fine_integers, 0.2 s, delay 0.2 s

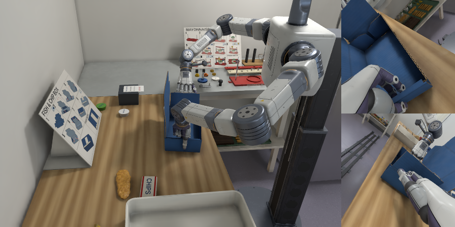R 466 -194 77, 1 14 -99, 1 99 14, 28, tips 56 104 74, 27 143 97, 4 151 104, -17 145 97, -39 121 88. L 477 172 33, 1 19 -98, 1 98 19, 4, tips 16 -31 124, 27 -49 124, 4 -50 124, -10 -43 56, -22 -42 51. Base. Camera 498 1186 797, 4 -86 -51, -100 -5 1
46553,-19416,7686,158,31284,2247,2809,5582,10391,7430,2669,14295,9706,414,15104,10413,-1737,14498,9722,-3930,12097,8781,47727,17184,3274,133,31166,3029,364,1574,-3097,12437,2706,-4905,12365,433,-5019,12371,-1009,-4346,5598,-2183,-4193,5101,0,0,0

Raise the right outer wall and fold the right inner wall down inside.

46622,-19352,7558,144,31307,2294,2961,5499,10398,7410,2740,14369,9690,464,15436,10002,-1736,14435,9766,-4012,12299,8499,47438,17496,2495,224,31245,3270,0,1913,-6762,10817,2003,-3814,11857,479,-3808,11639,-1018,-4357,5596,-2196,-4150,5126,3,1,1
